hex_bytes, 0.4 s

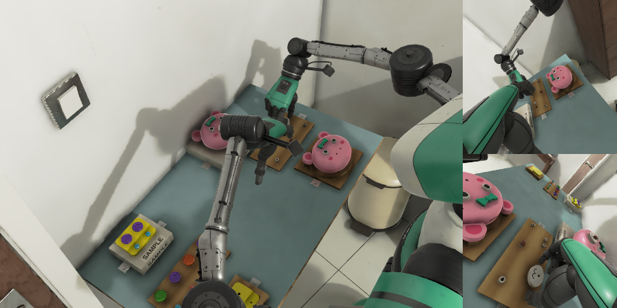R 86 1015 959, -2 100 -3, -58 -4 -81, 35, tips 15 12 125, 15 80 125, 7 44 74, -10 40 66, -22 40 59. L 38 820 662, 0 100 0, -48 0 -88, 96, tips 15 28 114, 21 -121 114, 4 -123 115, -13 -122 111, -28 -117 92. Base. Camera 1044, -5 77 64, 100 7 0

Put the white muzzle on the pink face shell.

800800800800800800B5B7FD83C8008007BE800800800800800800800800800800800800800800800800009800800800800800800800800800800800800800800800800800800
